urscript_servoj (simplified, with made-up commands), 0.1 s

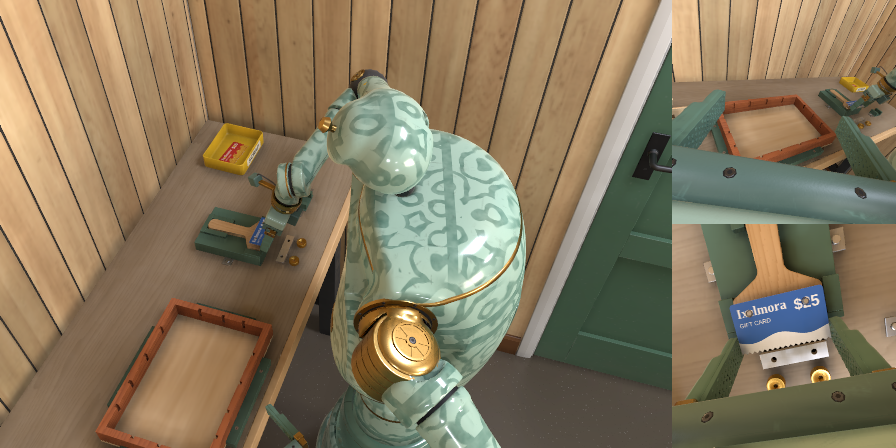R joints 21 70 -56 135 58 -91 -74, 314 -305 913, 30 -8 -95, -23 -97 0, 85. L joints -65 41 47 139 -51 45 -97, 272 298 1129, 67 -72 -15, -73 -68 3, 110. Torso joints 419. Base. Camera 102 727 2138, 4 -66 -75, -100 -6 1
right: servoj([0.3717, 1.2152, -0.9820, 2.3563, 1.0118, -1.5844, -1.2996])
right: rq_move(58)
left: servoj([-1.1270, 0.7168, 0.8228, 2.4291, -0.8907, 0.7936, -1.7002])
left: rq_move(0)
set_torso([0.419])
set_base([0.000, 0.000, 0.0000])

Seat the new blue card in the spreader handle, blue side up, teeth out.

right: servoj([0.3688, 1.2131, -0.9837, 2.3535, 1.0054, -1.5811, -1.3001])
right: rq_move(63)
set_base([0.000, 0.000, 0.0001])
